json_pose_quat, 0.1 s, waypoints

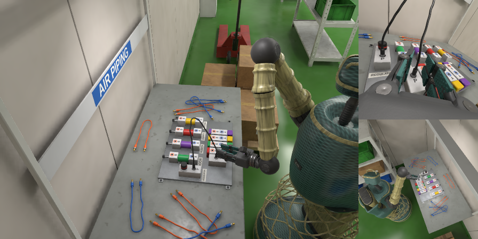R 555 -101 114, 68 -70 -20, -72 -70 0, 30. Base. Camera 880 756 1078, -11 -76 -64, -98 17 -4
{"arm": {"position": [0.555, -0.101, 0.114], "rotation": [0.245, 0.715, -0.302, 0.581], "gripper": 0.030}, "base": [0.000, 0.000, 0.000]}

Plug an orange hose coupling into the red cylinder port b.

{"arm": {"position": [0.570, -0.100, 0.189], "rotation": [0.224, 0.745, -0.218, 0.589]}, "base": [0.000, 0.000, 0.001]}
